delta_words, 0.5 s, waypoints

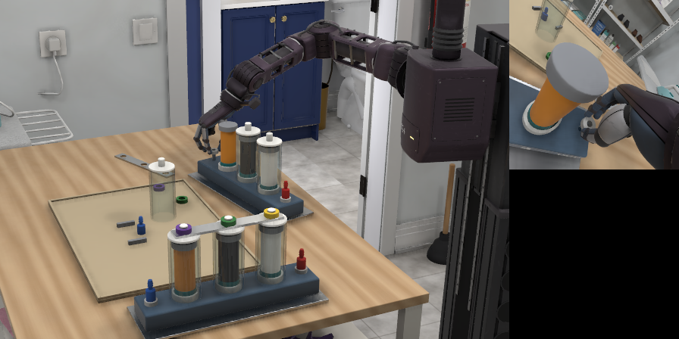R -97 771 2005, 1 100 0, -95 1 -30, 19, tips 13 24 105, 21 51 107, 5 60 105, -8 36 50, -18 35 45. Base. Camera 847, 0 38 92, 100 -1 0

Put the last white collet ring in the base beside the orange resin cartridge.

R left 1 down 13 close 15t502507499i497492497m500500500r500500500l500500499 B500500500
